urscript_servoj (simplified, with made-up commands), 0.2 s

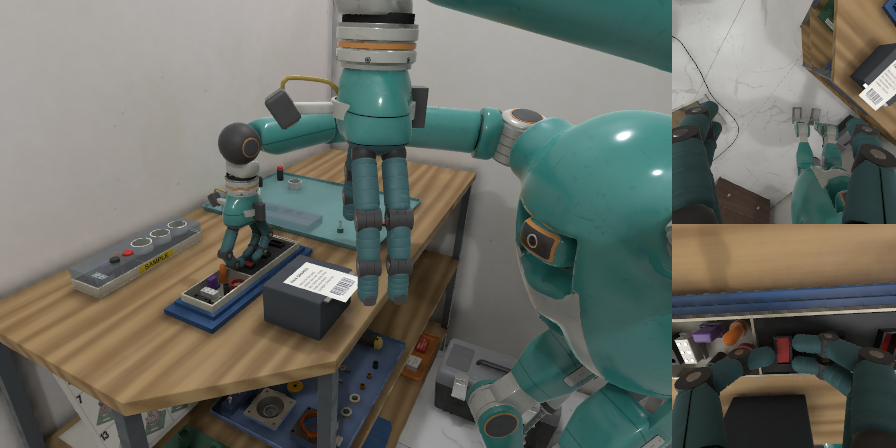R joints 118 43 -81 55 97 -87 164, 665 -137 39, 1 1 -100, -58 -81 -2, 15, tips 0 -17 130, 12 15 131, -12 15 131. L joints 155 75 -102 83 -59 103 -51, 522 263 288, 0 0 -100, 0 -100 0, 126, tips 0 75 145, 12 -74 147, -12 -74 147. Torso joints 356. Base. Camera 597 598 462, -13 -90 -42, -99 13 3
right: servoj([2.0572, 0.7511, -1.4117, 0.9670, 1.6891, -1.5223, 2.8556])
right: rq_move(224)
right: set_thumb([0.000, -0.017, 0.130])
right: set_index([0.012, 0.015, 0.131])
right: set_middle([-0.012, 0.015, 0.131])
left: servoj([2.7136, 1.3069, -1.7744, 1.4546, -1.0384, 1.7994, -0.8846])
left: rq_move(0)
left: set_thumb([0.000, 0.075, 0.145])
left: set_index([0.012, -0.074, 0.147])
left: set_middle([-0.012, -0.074, 0.147])
set_torso([0.356])
set_base([0.000, 0.000, 0.0000])

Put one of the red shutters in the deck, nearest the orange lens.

right: rq_move(226)
